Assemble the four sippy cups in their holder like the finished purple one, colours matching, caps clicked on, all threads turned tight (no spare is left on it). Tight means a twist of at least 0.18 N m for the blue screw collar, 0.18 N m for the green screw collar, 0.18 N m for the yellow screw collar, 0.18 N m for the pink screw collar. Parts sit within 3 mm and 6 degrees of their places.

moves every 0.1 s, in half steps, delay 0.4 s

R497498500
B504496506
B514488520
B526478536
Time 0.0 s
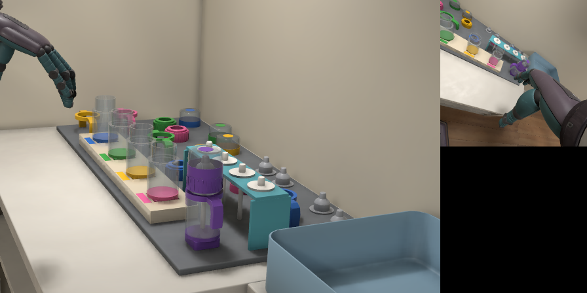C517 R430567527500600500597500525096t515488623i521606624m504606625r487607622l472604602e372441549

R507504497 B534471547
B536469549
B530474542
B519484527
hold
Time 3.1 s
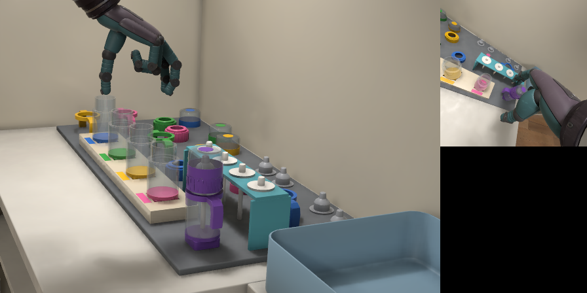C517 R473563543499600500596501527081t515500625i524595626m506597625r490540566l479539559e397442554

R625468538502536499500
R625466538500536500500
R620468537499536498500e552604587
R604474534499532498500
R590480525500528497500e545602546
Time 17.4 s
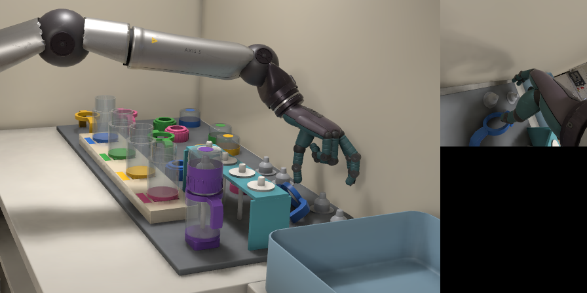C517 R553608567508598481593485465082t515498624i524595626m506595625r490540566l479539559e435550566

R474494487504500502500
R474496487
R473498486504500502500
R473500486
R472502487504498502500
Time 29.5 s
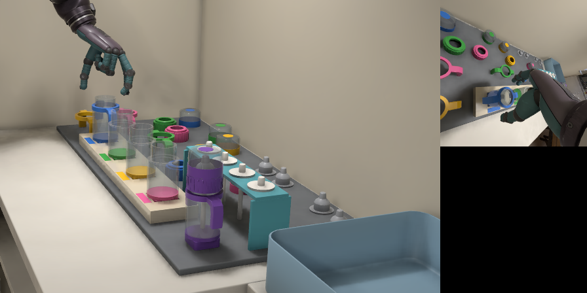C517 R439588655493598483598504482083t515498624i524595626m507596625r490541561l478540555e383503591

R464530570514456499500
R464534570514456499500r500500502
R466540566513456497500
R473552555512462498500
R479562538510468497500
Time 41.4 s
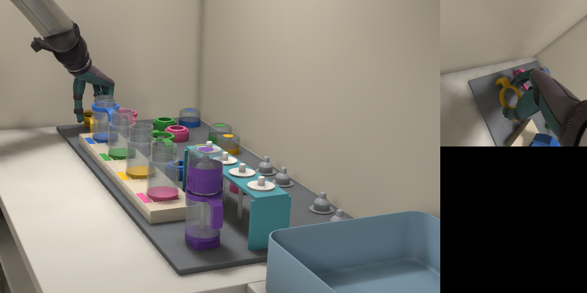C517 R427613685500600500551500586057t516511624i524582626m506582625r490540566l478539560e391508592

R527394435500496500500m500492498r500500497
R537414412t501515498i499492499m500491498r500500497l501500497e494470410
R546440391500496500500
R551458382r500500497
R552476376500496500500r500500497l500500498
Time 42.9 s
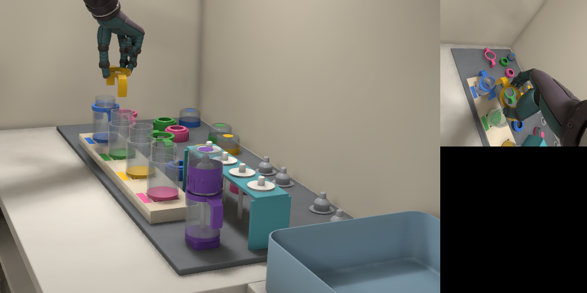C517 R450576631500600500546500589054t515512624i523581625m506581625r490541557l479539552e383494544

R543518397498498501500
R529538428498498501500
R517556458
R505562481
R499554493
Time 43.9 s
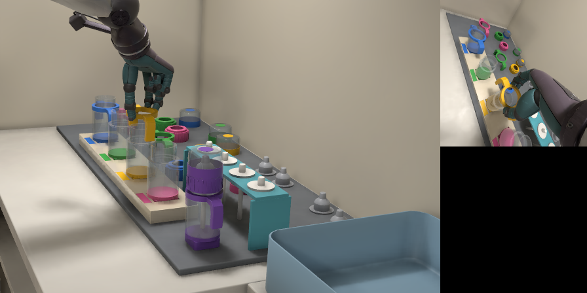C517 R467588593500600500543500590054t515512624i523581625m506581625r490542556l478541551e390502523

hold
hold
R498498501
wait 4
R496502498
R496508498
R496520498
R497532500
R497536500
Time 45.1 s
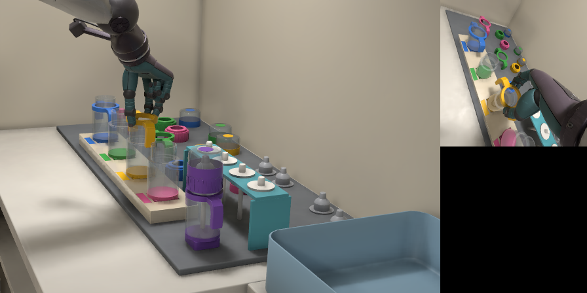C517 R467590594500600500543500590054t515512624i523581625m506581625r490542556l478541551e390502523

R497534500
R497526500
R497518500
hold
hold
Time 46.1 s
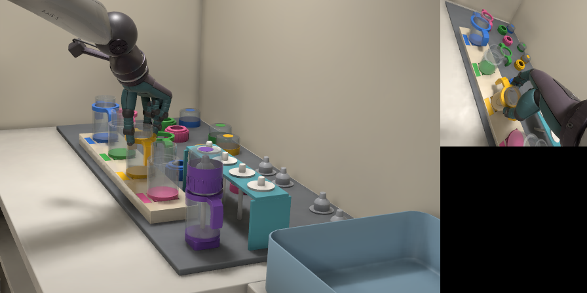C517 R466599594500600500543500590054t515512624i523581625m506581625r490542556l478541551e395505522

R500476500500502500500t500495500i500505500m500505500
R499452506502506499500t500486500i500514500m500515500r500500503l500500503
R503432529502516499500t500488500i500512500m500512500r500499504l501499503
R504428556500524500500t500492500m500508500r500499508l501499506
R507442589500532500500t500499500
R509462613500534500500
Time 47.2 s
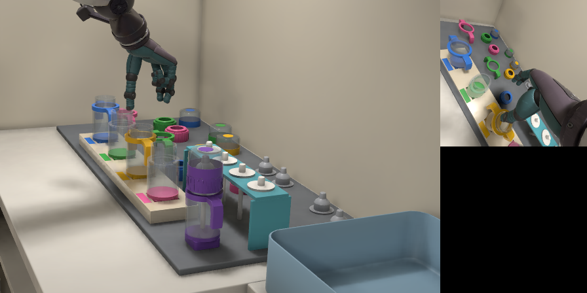C517 R468584611500600500562500579082t515498625i524596626m506596625r490540564l478540557e389498537

R507568602500536497500
R504586576500534500500
R502592550500530500500
R502580524500524497500
R500560510500518497500
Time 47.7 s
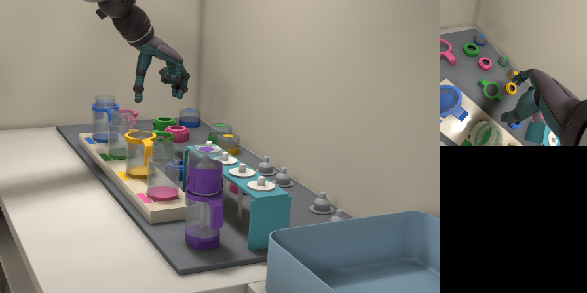C517 R472590638500600500581500558082t515498625i524596626m506596625r490540566l478539559e392499563

R498532501
hold
R499502496
hold
hold
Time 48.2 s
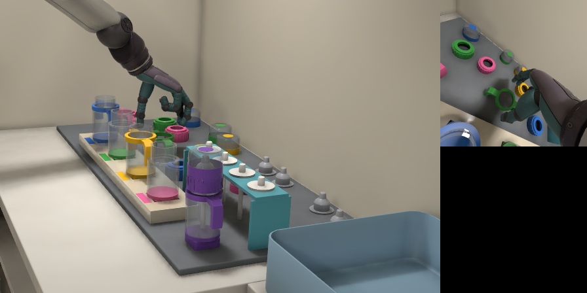C517 R472607648500600500591500541082t515498625i524596626m506596625r490540566l478539559e393505584

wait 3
R499500496
hold
hold
R500498497
hold
hold
R499512498t500504500i500496500m500495500
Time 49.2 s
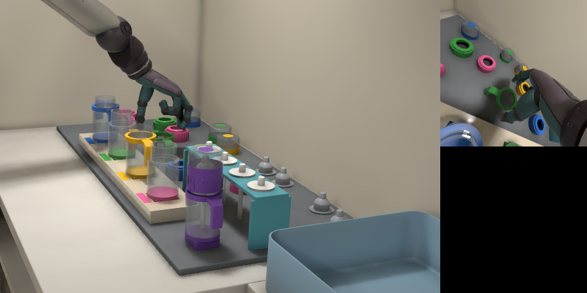C517 R472608648500600500591500541082t515498625i524596626m506596625r490540566l478539559e393506586

R500524497
R499530498t500504500i500496500m500495500
R500524497t500504500i500496500m500495500
R497516497i500496500m500495500
Rt500504500i500496500m500495500
R499500498t500503500i500496500m500495500
Rt500503500i500496500m500495500
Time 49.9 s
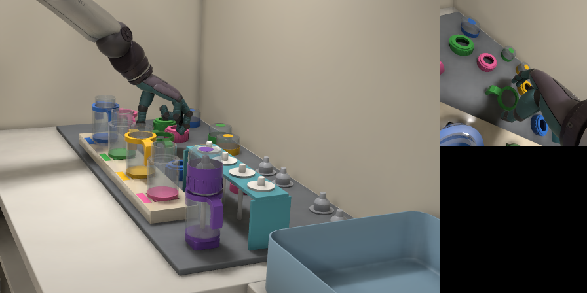C517 R473612648500600500591500541074t515502625i524592626m506591625r490540566l478539559e394507587

Rt500503500i500496500m500495500
R499494498t500504500i500495500m500495500
R497474497i500495500m500495500
R498446494t500499500i500495500m500499500
R490416485i500495500
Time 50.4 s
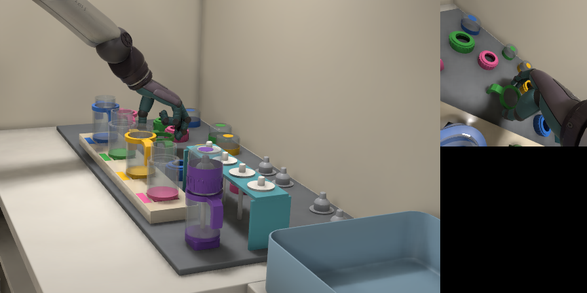C517 R473614648500600500591500541063t515507625i524586626m506583625r490540566l478539559e395508589

R481396469i500495500e469456435
R466394451t500502500i500499500m500498500
R453402432t500509500i500498500m500496499r500500498l501500499
R440420415t500515499i499496499m500493498r500500497l501500497
R435440409498498501500t501516499i499494499m500493498
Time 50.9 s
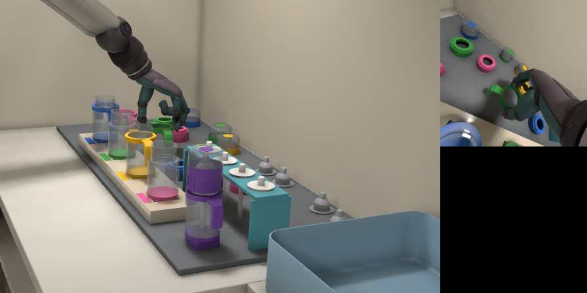C517 R472606647500600500591500541058t515507625i524579626m506580626r490540566l478539559e392505585

R437468412t501516499i499492499m500492499r500500497
R447494424m500491499r500500497l501500498
R466518451l501501498
R483532475r500500497l500501498
R492528491501500502500m500492498r500500497l500500498
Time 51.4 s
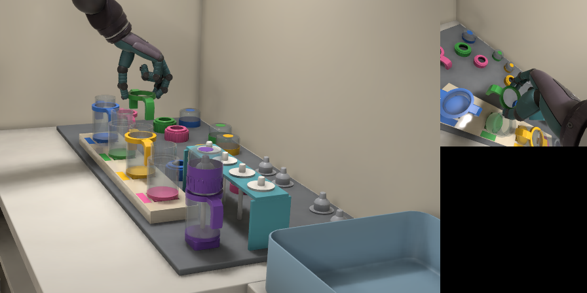C517 R461586632501600500591499541054t515509625i524578625m506579625r490540564l479540557e378493567

R497514497
Rr500501497l500500498
hold
hold
R500502500500502500500r499501499l500501499
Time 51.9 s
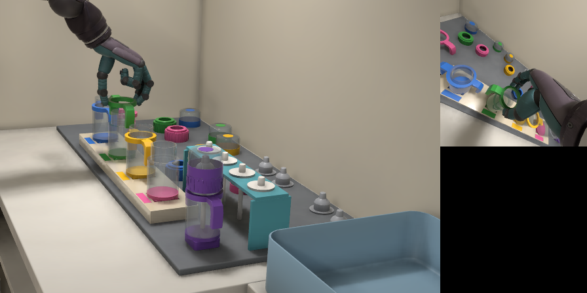C517 R454589622500600500591500541054t515509625i524578625m506578626r490540560l479540554e371491562

R500508500500506500500
R500520500
R499532498r500501499l500501499
R499536498
R499534498
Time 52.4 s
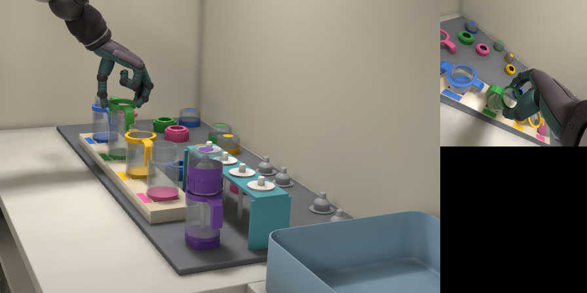C517 R454590622500600500591500541054t515509625i524578625m506578626r490541557l479541552e371491562

R499524498
R497516497
R499508496
hold
hold
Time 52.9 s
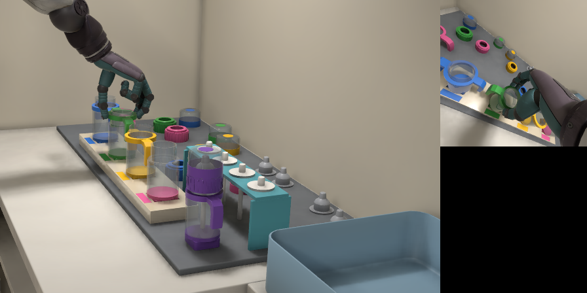C517 R454596622500600500592500539054t515509625i524578625m506578626r490542556l478542551e374492565

hold
Rt500508499i500496499m500496499
R499498498500498500500t500501500i500501500m500500501
Rt500498500i500502500m500502500
R499496498t500496500i500504500m500504500
R498476501t500490500i500514500m500514499r500499502l500499501
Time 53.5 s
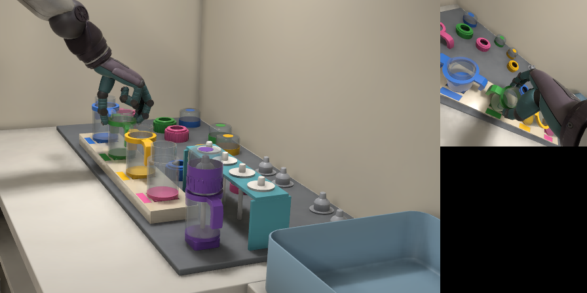C517 R454599622500600500592500539054t515509625i524578625m506578625r490542556l478542551e375492566

R498452510500502500500t500487500i500516500m500517500r500497503l501497503
R494440538t500494500m500513500r500498506l500499504
R489444570500498500500m500505500r500499504l501498504
R487460602i500501500r500500503l501499506
R485476622500496500500r500500502
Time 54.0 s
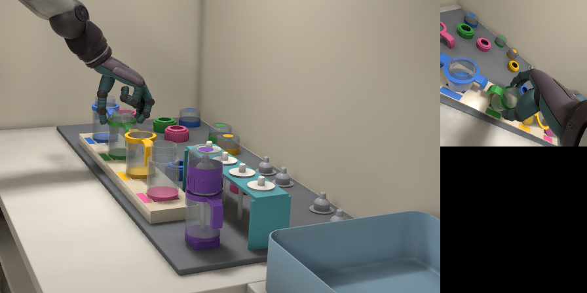C517 R454598622500600500592500540064t515504625i524583626m506583626r490542556l478542551e375492566

R484488631r500500502
R484494633502496499500r500500502
R484496633502496499500r500500502
R483500632502496499500r500500502
R484508631500496500500r500500502e534544581
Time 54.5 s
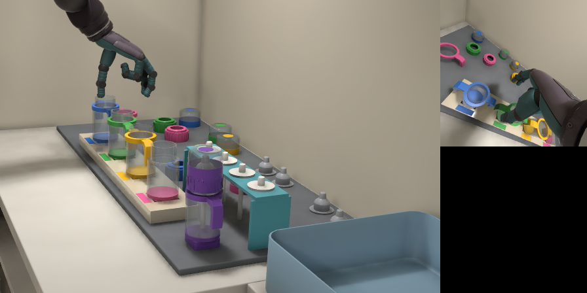C517 R452587639500600500591501541083t515498625i524595625m506595626r490540562l479539558e375493570

R485518628500496500500e534552583
R486536624502496499500e530562586
R486554614502496499500
R487572590502496499500
R492582563502496499500
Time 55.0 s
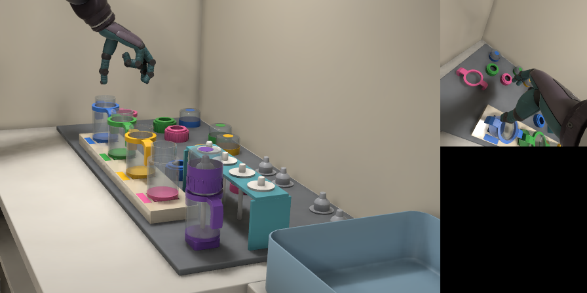C517 R449587670500600500590500543083t515498625i524595625m506595626r490540565l479539559e381500587

R495576535
R497560515
R498534504
hold
hold
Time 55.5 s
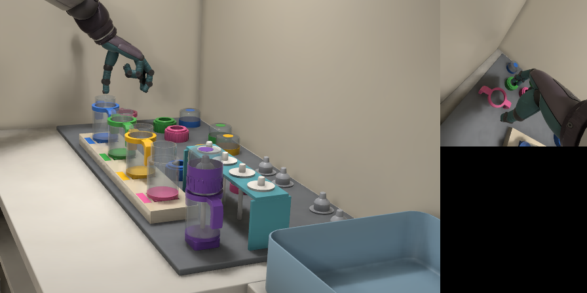C517 R446600694500600499589500546083t515498625i524595625m506595626r490540566l479539559e387515605

hold
R500510497t500504500i500495500m500496500
R499524496
R499530496t500504500m500496500
R497526497500498500500t500504500i500496500m500495500
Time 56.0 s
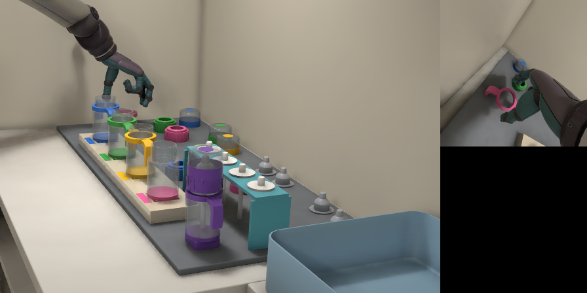C517 R446608696500600500589500546083t515498625i524595625m506595626r490540566l479539559e387518609

R499514498t500504500i500495500m500495500
Rm500495500
Rt500504500i500495500m500495500
Rt500504500i500495500m500495500
Ri500495500m500495500
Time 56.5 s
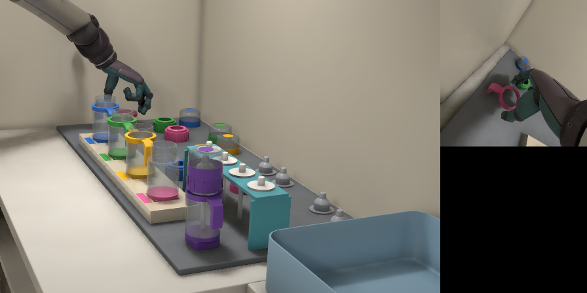C517 R446614696500600500588500547071t515503625i524589625m506590626r490540566l479539559e387520610

R499494498t500504500i500495500m500495500
R499474496t500504500i500495500m500494500
R501450492t500499500i500495500m500494500
R506424472t500502500i500499500m500499499
R511412450t500509500i499498500m500498499r500501498l500501499
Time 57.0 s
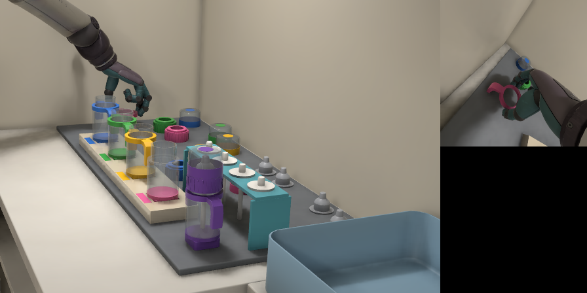C517 R446614696500600500588500547059t515508625i524582625m506582626r490540566l479539559e388520610

R519412421t500517499i499496500m500496499r500500497l500500497
R524424402i499494499m500494499l501500497
R526440389t501516498i500492498m500492498r500500497l501500497
R529454382i500491499m500491498r500500497l501501498
R530464378l500500498
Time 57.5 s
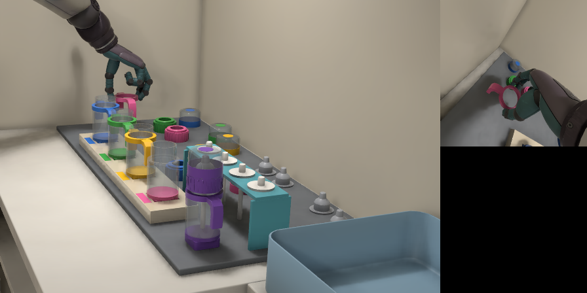C517 R448601690500600500588500547056t515509625i524579626m506579625r490540565l479539559e387514604

R532470377r500500497l500500498
R529472377
R529474377i499492499r500501497l500501498
R531474375
R531476375
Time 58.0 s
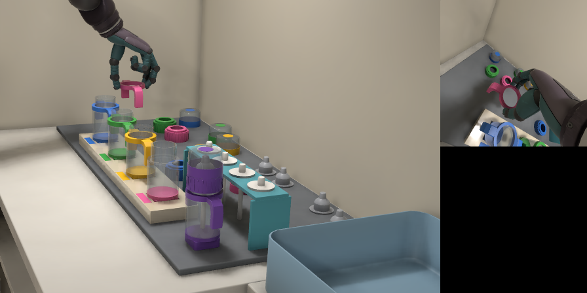C517 R454589665500600500588499547054t515510624i524579625m506579625r490540561l479539555e384501586

R531476375r499501499l500501499e486480429
R529476377
R531476375
R531476375r500501499l500501499
R531476375
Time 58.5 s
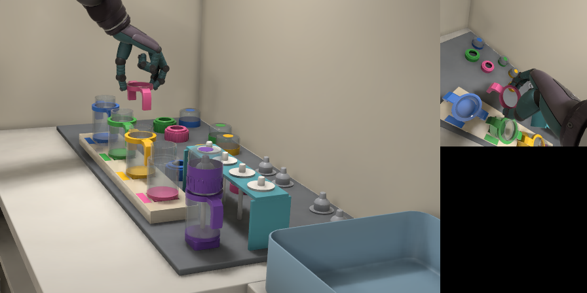C517 R461584638500600500588500547054t515510624i524579625m506579625r490541558l479540552e380494569

R529476377
R531476375
R531478375
R531484375500498500500
R528492375
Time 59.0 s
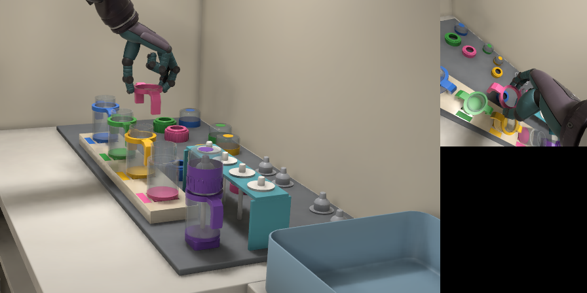C517 R469579610500600500588500547054t515510624i524579625m506579625r490542556l478542551e376491555

R529506377
R529524382
R523548404
R516564431
R506564462
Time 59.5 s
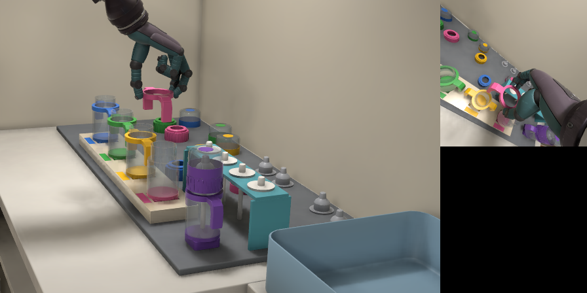C517 R476575582500600500588500548054t515510624i524579625m506579625r490542556l478542551e373491547

R502554483
R499532496
hold
hold
hold
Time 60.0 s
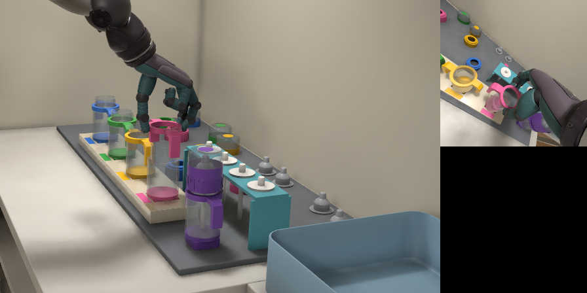C517 R480587565500600500588500548054t515510624i524579625m506579625r490542556l478542551e380493539

hold
hold
R497498500
hold
R496498501
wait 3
R499502498500502500500
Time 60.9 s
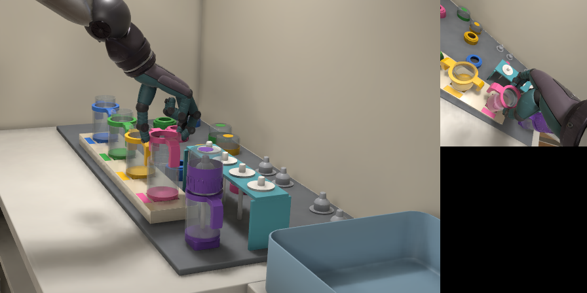C517 R480590565500600500588500548054t515510624i524579625m506579625r490542556l478542551e382494538

R499506498
R499520498
R499532498
R497538500
R498534501
R497524500
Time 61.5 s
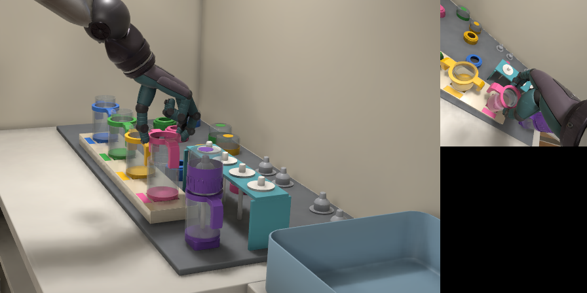C517 R480590565500600500588500547054t515510624i524579625m506579625r490542556l478542551e382494539

R497518500
hold
R499502498t502516499m500493499r500501499
hold
hold
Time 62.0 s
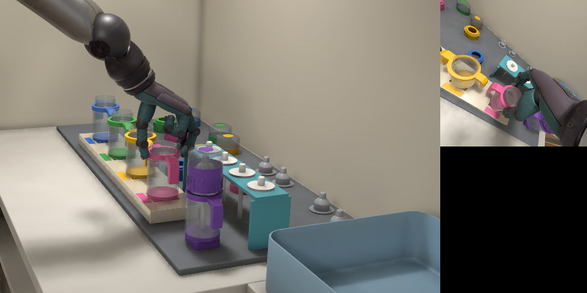C517 R480598565500600500588500547054t515510624i524579625m506579625r490542556l478542551e386496537

Rt501508500i499496500m500496500
Rt499500500i500499500m500500499r500499500
R497498500500498500500t499498500i500502500m500502500
R497496500t499496500i500504500m500504500
R499484498500500500500t500493500i500511500m500510500r500499502l500499501
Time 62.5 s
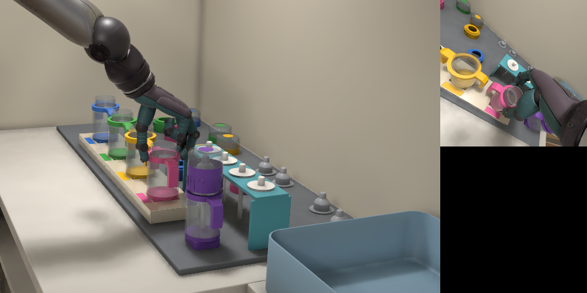C517 R480599565500600500588500547054t516510625i524579625m506579625r490543556l478542551e386496536

R500466500500502500500t500494500i500509500r500499503l501497503
R498450501t500498500r500499507l500499504
R497444500i500501500m500502500r500499506l500499503
R497458500
R499478498r500499503l500500503
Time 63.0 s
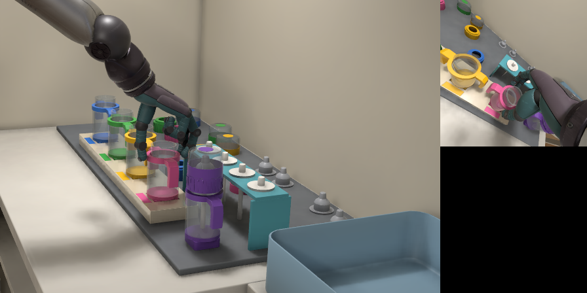C517 R480597565500600500588500547067t515504625i524587626m506586626r490541557l478541551e386496536

Rr500500502
Rr500500502
Rt500501500l501499503
R499496498t500505500i500496500m500494500r500500501
R508480491500502500500t500511500i500490500m500488500
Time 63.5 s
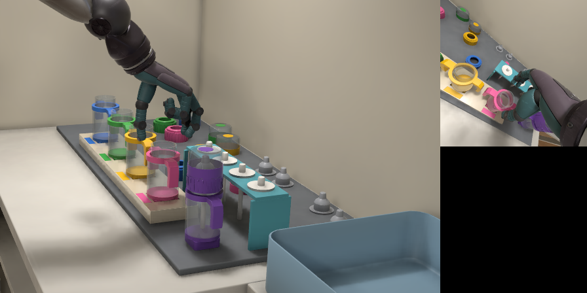C517 R480589565500600500588500547071t515504625i524590626m506590625r490540564l478540556e381494539

R522462482500504500500t499511500i500490500m500488500
R551454464500506500500t499510500i500489500m500488500
R576458447500508500500t500510500i500488500m500489500
R595468434500510500500t500509500i500494500m500495500
R603478427500510500500t500503500i500494500m500496500
R606486425500510500500t500504500
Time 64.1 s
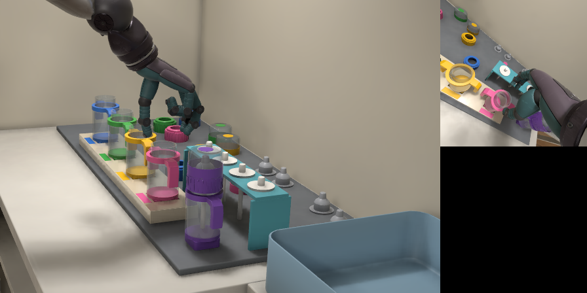C517 R482586564500600500589500546053t515512625i524581626m506580625r490540566l479539560e381494539

R606492425499510498500t500502499i499496499m500497499
R602504429500508497500t501508498i499495499m500495499r500501498l500500498
R591516435500508497500t500501500i499500500m500499500r499500500l501500500
R568540451i500501500m500501500r500500501l500500501
R542558469499506498500l500500501
